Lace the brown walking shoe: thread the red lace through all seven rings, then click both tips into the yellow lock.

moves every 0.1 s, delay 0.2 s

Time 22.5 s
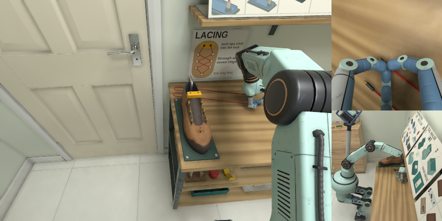C546 R608621378547588493413548514002t500492631i509504633m491504634e563544300 E495546

R500498500
R500495500
R499492497502503502500
R498491492505506505500i495498497
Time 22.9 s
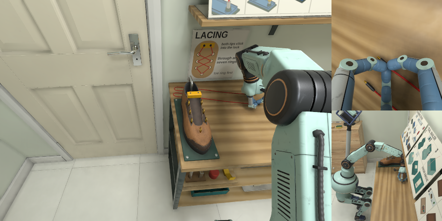C546 R608621378547588493413548514002t500492631i509504633m491504633e563544299 E495546

R497492485509511510500
R495492479513515514500
R494492476515518516500
R493492475515519517500
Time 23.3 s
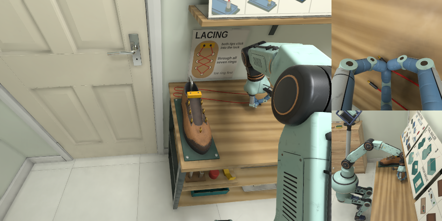C546 R607618375540592496412540526002t500492631i509504633m492504633e564539295 E495546

R492491478512521515500
R490489482507524513500
R488488485503525511500
R487488487500526510500
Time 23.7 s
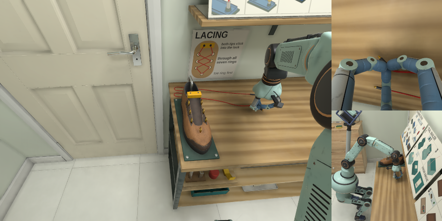C546 R604614365518598508418511556002t500492631i509504633m492504633e565526282 E495546

R487487488498527510500
R487487489497527510500
R486487489497527509500
R486487489497527509500
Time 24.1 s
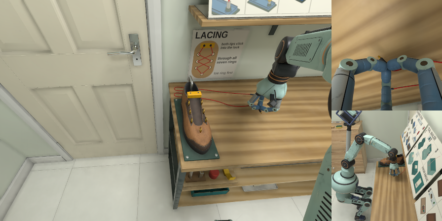C546 R598609359506600505446499584002t500492631i509504633m492504633e564523277 E495546

R486486489497527509500
R487487488497527510500
R487487488497527510500
R487486488498527509500
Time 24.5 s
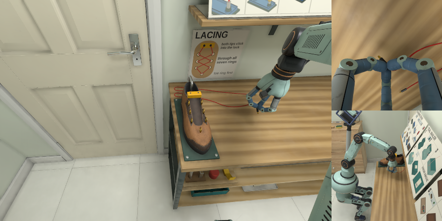C546 R592603354494600502484497599002t500492631i509504633m492504633e564521274 E495546

R486487489498526509500
R486487488497527509500
R487487488497527509500
R486487488498527509500
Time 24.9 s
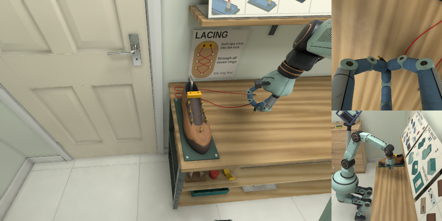C546 R586597349481598504525501597002t500492631i509504633m492504633e562518268 E495546

R486487488498527509500
R486487488498526509500
R486487488498527510500
R485487487498527510500
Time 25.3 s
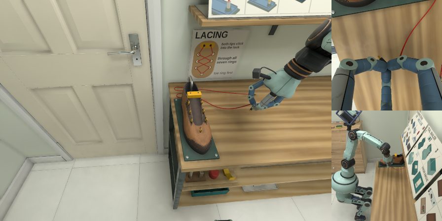C546 R579591344471595511561510578002t500492631i509504633m492504633e559514261 E495546

R483487486498527509500
R478487486498526509500
R468487484499525508500
R458487483500522506500
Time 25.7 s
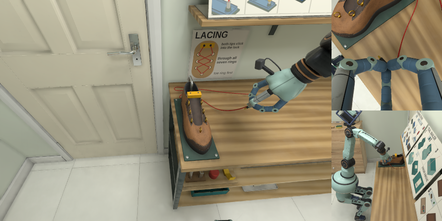C546 R572585339465591522585522547002t500492631i509504633m492504633e554510250 E495546

R450490483502514503500
R446494486504506500500
R443495487505501499500
R443495487505500498500
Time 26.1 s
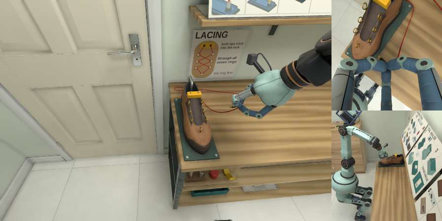C546 R555580332465588533594530519002t500492631i509504633m492504633e547508231 E495546

R443496487505500498500
R450498488505499499500
R480506491506497502500
R514514495506495506500
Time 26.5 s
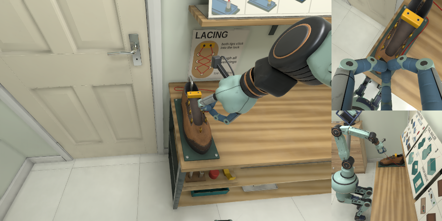C546 R530578327469586541595525519002t500492631i509504633m492504633e554508215 E495546

R534518498505495508500
R538519501504495508500
R531525504503495507500
R522530505503496507500
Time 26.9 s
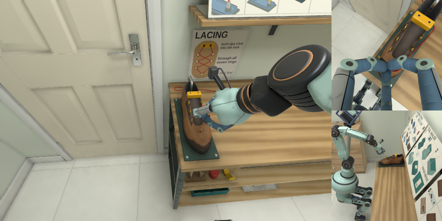C546 R531583324461580545592530526002t500492631i509504633m492504633e551508212 E495546

R513528505502497505500
R506521504502498503500
R501512502
R500504501
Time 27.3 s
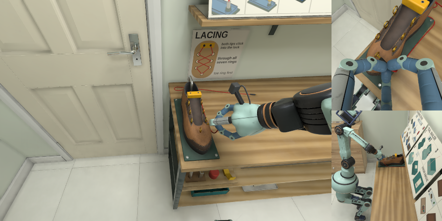C546 R542594325451574546587538533002t500492631i509504633m492504633e545508224 E495546

hold
hold
hold
R497502499500502497500
R493505497500504493500
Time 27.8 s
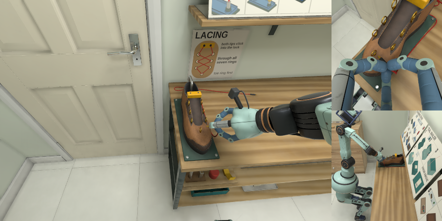C546 R542597326449573546586538534002t500492631i509504633m492504633e545508227 E495546

R490506497500505492500
R490506498500506493500
R491505499500504495500
R491503500
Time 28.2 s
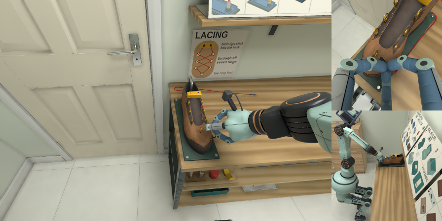C546 R540599326457577548590531530002t500492631i509504633m492504633e547508222 E495546

R492502501
R492502501500499501500
R492502501500497505500
R493501500500494508500
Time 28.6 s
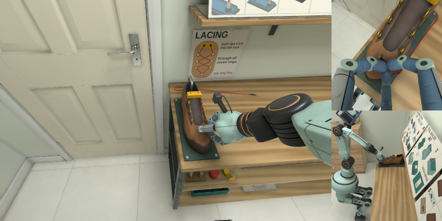C546 R536601325463578550593527527002t500492631i509504633m492504633e550508219 E495546

R495500500499493509500
R496499500499494509500
R498499500500496506500t500501500
hold
